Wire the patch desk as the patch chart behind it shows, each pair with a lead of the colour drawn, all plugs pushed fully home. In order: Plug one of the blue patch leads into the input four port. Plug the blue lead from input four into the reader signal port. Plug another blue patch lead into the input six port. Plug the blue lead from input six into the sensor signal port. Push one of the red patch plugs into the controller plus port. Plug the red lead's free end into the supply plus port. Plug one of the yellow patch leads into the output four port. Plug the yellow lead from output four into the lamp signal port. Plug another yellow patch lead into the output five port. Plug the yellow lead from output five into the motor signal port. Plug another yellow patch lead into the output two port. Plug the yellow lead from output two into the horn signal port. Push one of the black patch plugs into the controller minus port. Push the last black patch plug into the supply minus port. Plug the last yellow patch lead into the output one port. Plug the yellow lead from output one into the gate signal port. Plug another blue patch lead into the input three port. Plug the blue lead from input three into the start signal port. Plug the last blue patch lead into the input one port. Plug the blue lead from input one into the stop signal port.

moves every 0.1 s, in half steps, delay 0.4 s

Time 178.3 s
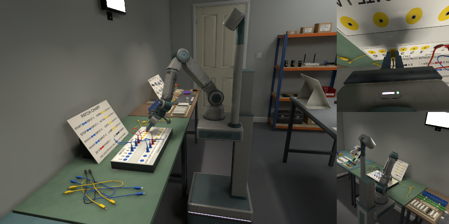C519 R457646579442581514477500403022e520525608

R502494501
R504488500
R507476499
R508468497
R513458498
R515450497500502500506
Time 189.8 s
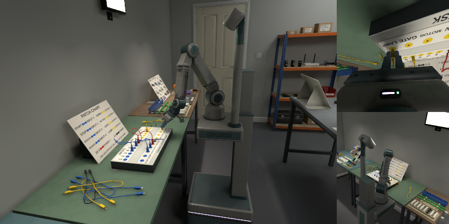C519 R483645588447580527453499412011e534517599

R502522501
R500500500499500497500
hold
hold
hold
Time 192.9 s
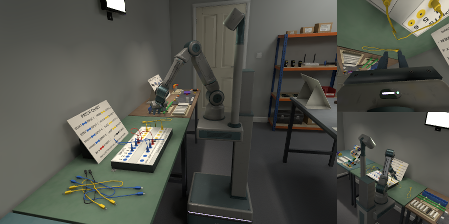C519 R470626611480581555406500465027e536515606

R468504549459548505500
R470504548454546510500e492508575
R470504545454544514500e500508577
R470504545457544518500
R470504545458544521500
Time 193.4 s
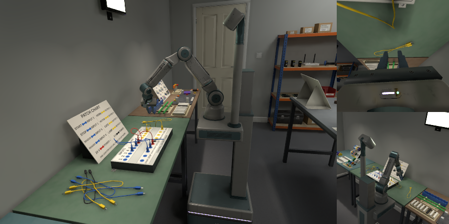C519 R459628626508592540402500519027e524522616

R470506545459544526500
R471506546460544529500
R472508544463542532500
R470512543465544536500
R471518541468546540500
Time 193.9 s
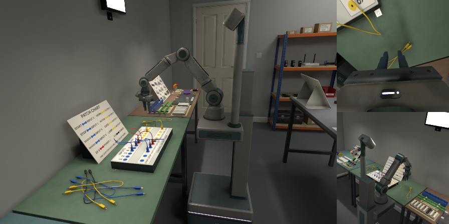C519 R451629638498600498418500558027e526524635

R474526541471546541500
R477534535475544543500
R482542529479542543500
R489550521484536544500
R494554515488530544500e562644666
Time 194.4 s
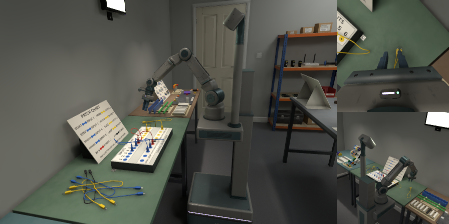C519 R443633650460588476449500586027e534526654

R495556509490522536500e546648632
R496558498493512526500e522630586
R497552492498506512500e506590548
R500536496e500552522
R501518498e498522508
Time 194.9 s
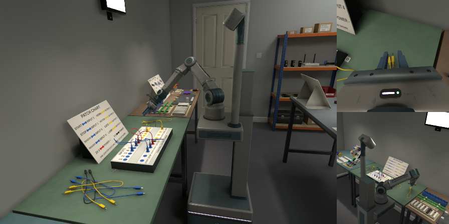C519 R440646656425563483479500598027e547553690

R501508498e499508502
hold
hold
R490502497502498488486
R480504494504498475500
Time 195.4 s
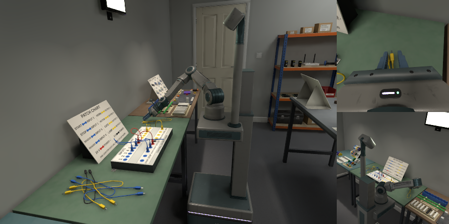C519 R439655655421559485481500598027e548567696

R474502489506498471500
R477500492506500471500
R478500495506500471500
R479498493505500473500
R487496495505500482500
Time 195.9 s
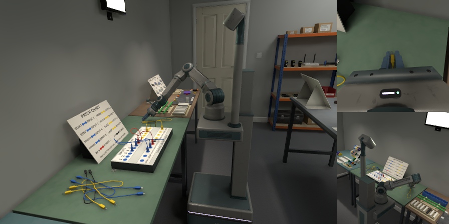C519 R436656654430570486480500598013e537554685

R496496500
hold
hold
hold
R500504500
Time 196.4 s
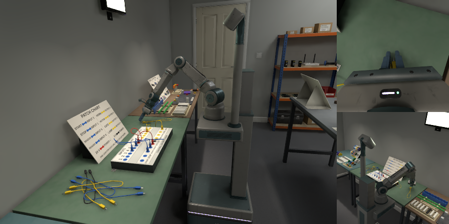C519 R432655653444582488480500598013e522541661

R500508500
R500510500
R500510500
R500510500
R500512500
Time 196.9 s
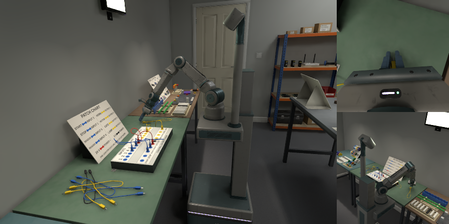C519 R432656653444582489480500598013e522542662

R500512500
R500512500
R500510500
R500510500
R500500500
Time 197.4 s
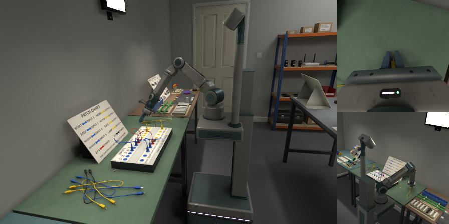C519 R432659653444582489480500598013e521544663

hold
hold
hold
hold
hold
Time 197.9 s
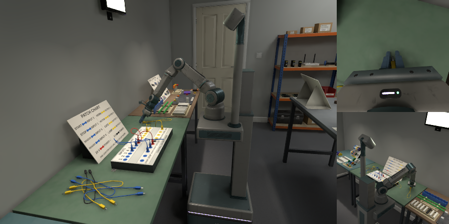C519 R432660653444582488480500598013e521545664

R500500500500500500487
hold
hold
hold
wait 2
R495500506
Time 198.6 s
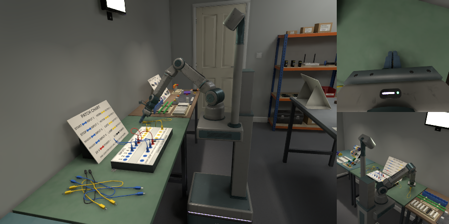C519 R432660653444582489480500598002e521545664

R490498515
R486498518
R487498516
R487498516
R489498517500500500525
R493498512
R498500504
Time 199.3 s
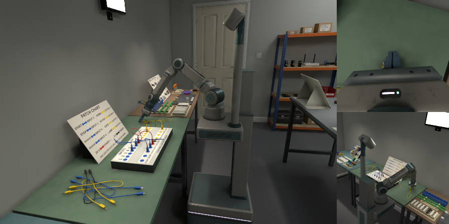C519 R429660656444582489480500598002e520545663

hold
R500498500
R500486500
R500474500
R501478498
R500492500
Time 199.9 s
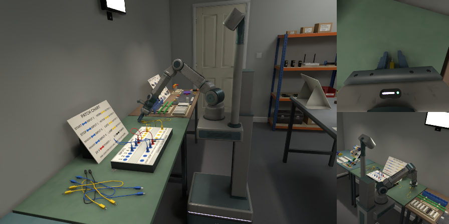C519 R428659659444582488480500598027e519546663

hold
hold
R508492502499500502500
R515488501498500508500
R519494503497500519500
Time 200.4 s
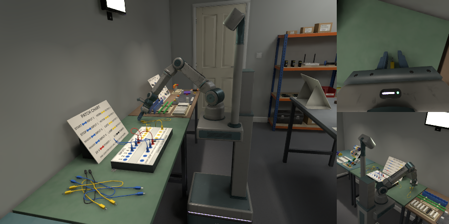C519 R428656659444582489480500598027e520543661

R516500504493500530500
R513500505492500537500
R513496505492500537500
R513496505494500529500
R513500505496500516500
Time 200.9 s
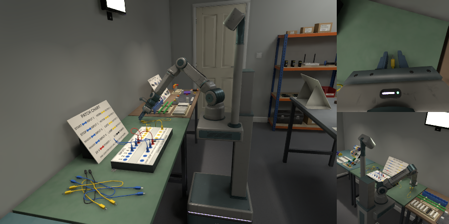C519 R431655659434574486480500598027e531550678

R512504502
hold
R503502499
hold
hold
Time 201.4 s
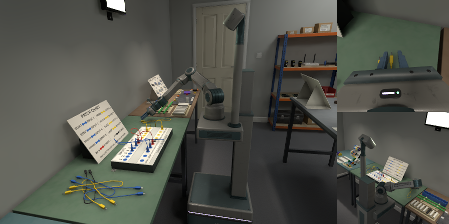C519 R435654660421559484480500598027e548570697

R501502498500502500497
R504504497500508500500
R506506497500512500500
R506506497500512500500
R504508497500508500500
R501510498500504500500
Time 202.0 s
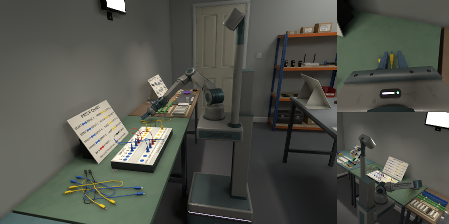C519 R435655660420559485481500598024e548571698

R500512500
R500512500
R500512500
R500512500
R502512501
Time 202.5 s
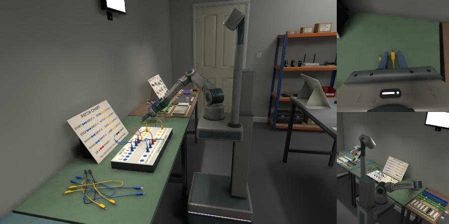C519 R436657659419559491489500599024e547573698

R502510501
R500500500
hold
hold
hold
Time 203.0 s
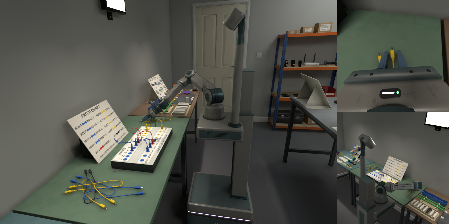C519 R436659659419558491489500599024e547576699

hold
hold
R502500501500500500476
hold
hold
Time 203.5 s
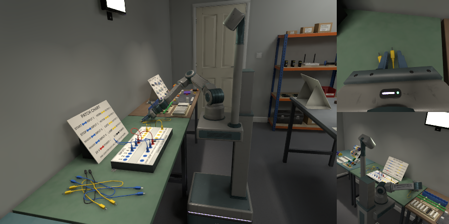C519 R436659659419559491489500599024e547575699

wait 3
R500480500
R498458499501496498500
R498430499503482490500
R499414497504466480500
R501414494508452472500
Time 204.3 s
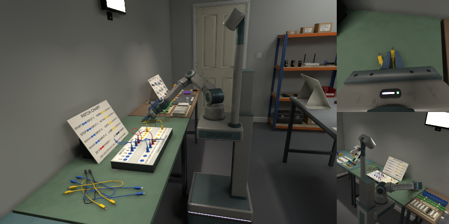C519 R436659659419559491489500599011e548574699

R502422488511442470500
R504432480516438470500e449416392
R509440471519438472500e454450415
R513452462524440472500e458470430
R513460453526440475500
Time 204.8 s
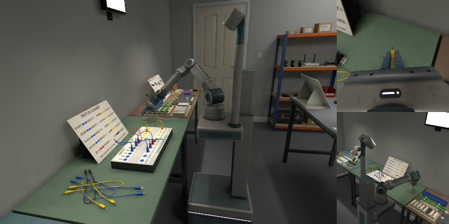C519 R436640658434571473462499592012e541540676

R517472446529438479500
R519482442530438482500
R519490438531440485500
R517494437533440488500
R517496437535438494500
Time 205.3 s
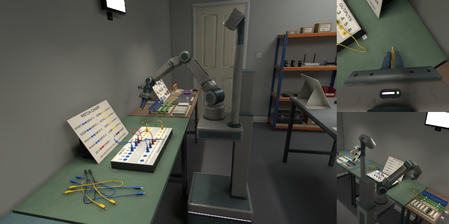C519 R439626649473589463418499557011e530531658

R519496438535438498500
R519494438533440502500e499480445
R519494438534440504500e506478446
R519496438534440509500e514472444
R519496438532440512500e520470445
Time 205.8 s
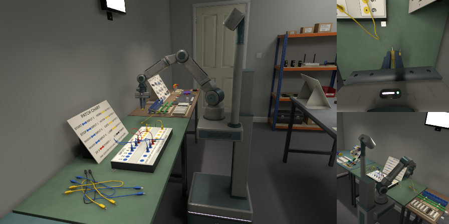C519 R444624632499599485400499503011e524527641

R519496438530440516500
R519496438526442518500
R519494438524440524500
R519496438523440526500
R519500438519442528500
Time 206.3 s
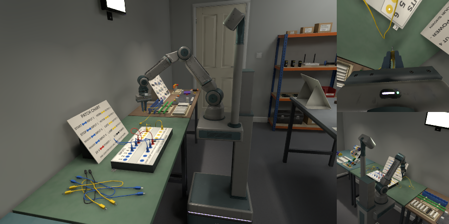C519 R450623615491599515414500448011e529520627

R520506436516444529500
R522524432512450524500e518492466
R522544432506460519500e491506470
R513558455503478511500e466516478
R507560479
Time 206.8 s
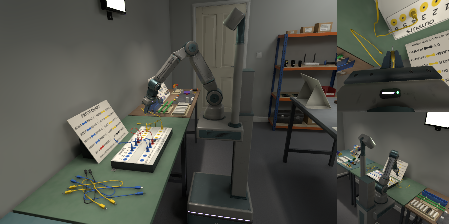C519 R454622599458588521455500411011e540512614

R501552494
R500540500
R499524502
R499514502
hold
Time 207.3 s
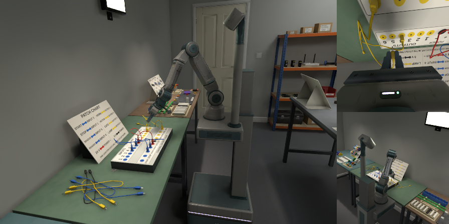C519 R458635587444582514477500403011e532517609

hold
hold
R502500501502500510500
R502502501505500521500
R502504501507500529500
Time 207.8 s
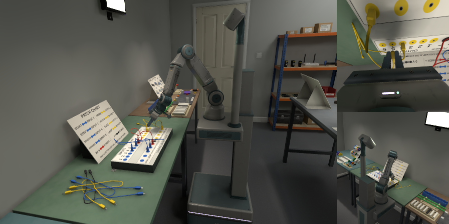C519 R458640587444581514477500403011e529519609

R500506500507500533500
R501508498507498531500
R501508498505498525500
R501506498503500515500
R500504500
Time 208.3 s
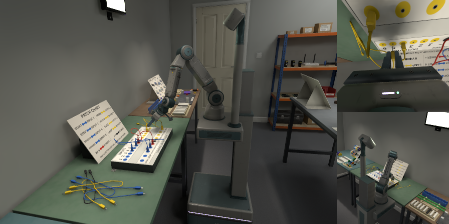C519 R458641587431571517477500403011e524522608

hold
hold
hold
R495502502
R492502503499500502500
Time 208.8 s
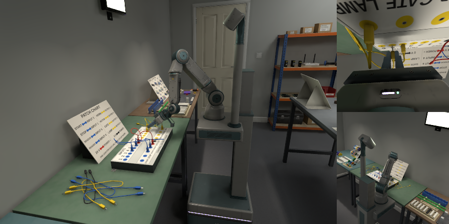C519 R459642587421559518478500403011e519526606

R495504502
R497504501
R500506500
R500506500
R500506500
R500508500
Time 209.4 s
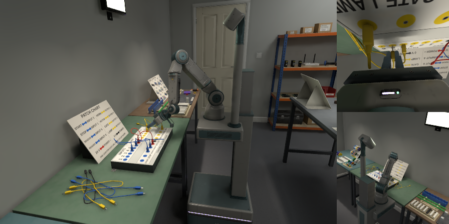C519 R458643587421559518478500403011e518527606

R499510502
R500500500
R499498502
hold
hold
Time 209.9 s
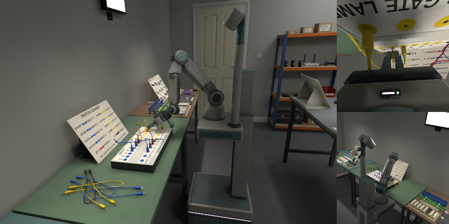C519 R458644587421558518478499402011e517528606

hold
hold
R499500502502500501508
hold
hold
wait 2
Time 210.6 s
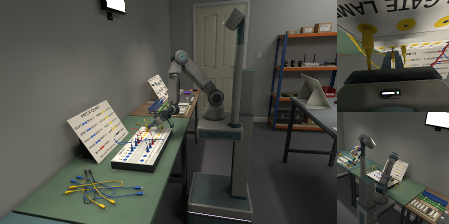C519 R458644587421559518478499402011e517528606

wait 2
R502502501
R502504501
hold
R502508501499502497500
R502508501498502490500
R502508501496500482500
R502508501494500477508
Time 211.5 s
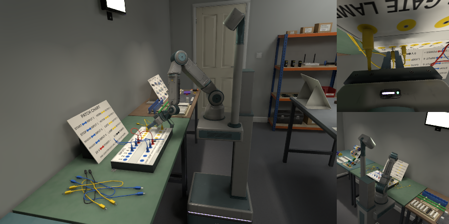C519 R458644587421558518478500402011e517528606

R503506499496500478500
R500504500498500487500
hold
R502502501
hold
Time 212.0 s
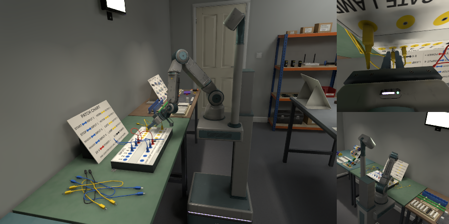C519 R458645587428568517477500403012e520525608

hold
hold
R502502501501500498507
R503502499
R504502500
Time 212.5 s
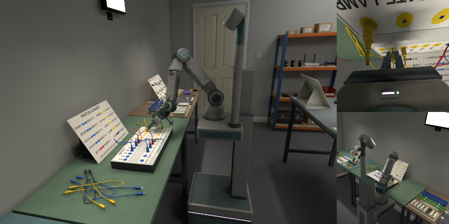C519 R458645587430570516477500403012e521525608

R507500499
R508500497
R508502497
R507502499
R505504498
